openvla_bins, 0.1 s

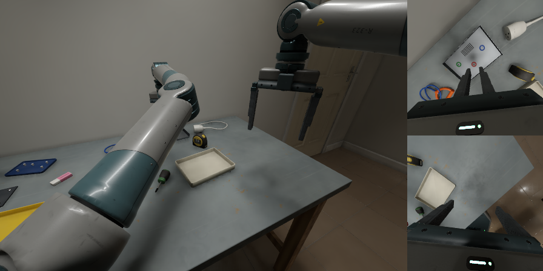R 209 -17 459, 0 88 47, 87 22 -43, 128. L -187 -58 811, 0 89 47, 100 4 -8, 26. Base. Camera 1198, 0 -88 -47

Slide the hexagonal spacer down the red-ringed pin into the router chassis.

128 128 128 128 128 128 255 128 126 127 128 128 128 51 128 128 128
